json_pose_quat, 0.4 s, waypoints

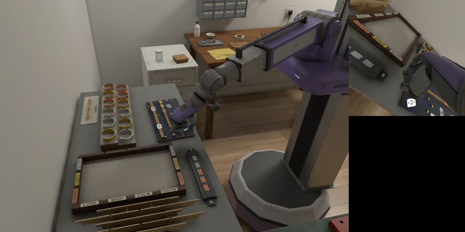R 684 287 41, 0 2 -100, 99 12 0, 0, tips 18 36 104, 20 57 104, 7 34 80, -8 30 72, -17 31 65. Base. Camera 824 1043 652, -12 -82 -56, -99 15 -1
{"arm": {"position": [0.684, 0.287, 0.041], "rotation": [0.009, -0.665, -0.747, -0.008], "gripper": 0.000, "thumb": [0.018, 0.036, 0.104], "index": [0.020, 0.057, 0.104], "middle": [0.007, 0.034, 0.080], "ring": [-0.008, 0.030, 0.072], "little": [-0.017, 0.031, 0.065]}, "base": [0.000, 0.000, 0.000]}

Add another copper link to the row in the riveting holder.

{"arm": {"position": [0.663, 0.380, 0.035], "rotation": [0.015, -0.657, -0.754, -0.013], "thumb": [0.018, 0.037, 0.103], "index": [0.019, 0.055, 0.103], "ring": [-0.008, 0.030, 0.071], "little": [-0.017, 0.032, 0.066]}}
